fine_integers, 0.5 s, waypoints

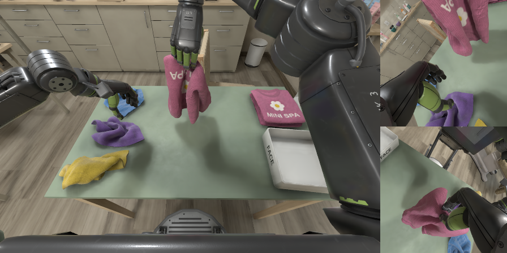R 529 -8 291, 35 -2 -94, -92 18 -35, 0, tips 13 44 122, 18 58 126, 4 58 125, -13 51 122, -28 53 109. L 452 218 161, -1 0 -100, -90 43 1, 51, tips 15 -14 125, 21 -80 125, 4 -80 125, -12 -80 122, -28 -83 109. Base. Head 0 52. Camera 98 2 520, 61 0 -79, 0 -100 0
52855,-848,29128,-18283,21971,-3610,0,1266,4404,12191,1773,5757,12590,373,5757,12495,-1278,5140,12218,-2755,5269,10949,45227,21756,16071,16681,-26521,-9,5147,1451,-1369,12456,2109,-7996,12529,396,-8036,12535,-1204,-8026,12199,-2770,-8262,10888,0,0,0,-15,9062

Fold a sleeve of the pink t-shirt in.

51523,-4492,29965,-14403,25500,-2185,0,1880,7008,10827,1950,3749,11769,473,4759,12096,-1268,5163,12191,-2748,5263,10949,45214,21755,16078,16685,-26524,-16,5190,1463,-1398,12455,2104,-8067,12531,400,-8046,12533,-1201,-8045,12201,-2765,-8281,10885,-1,-1,1,-19,9062
